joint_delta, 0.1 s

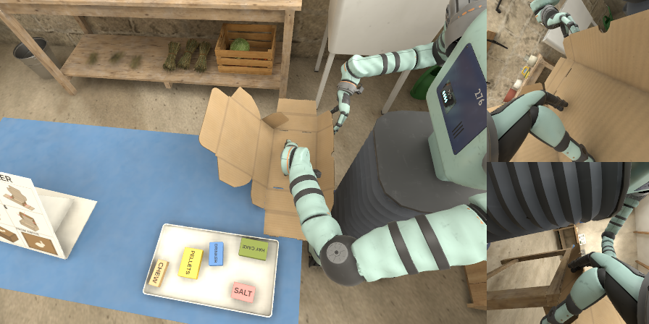R joints -22 35 -6 120 106 -69 -91, 264 -198 824, 49 32 -81, -15 95 28, 81, tips 12 -11 103, 18 89 104, 6 88 106. L joints 58 30 -80 91 75 -42 -11, 406 -35 811, 16 -2 -99, 1 100 -2, 81, tips 12 12 103, 17 -88 105, 3 -89 104. Torso joints 300. Base. Camera 440 425 1616, 13 -47 -87, -99 -14 -7

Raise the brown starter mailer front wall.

R575571471525470491707500i500500500m497501500 L502489492483503491500500t501499501i502497499m502499502 B500500500
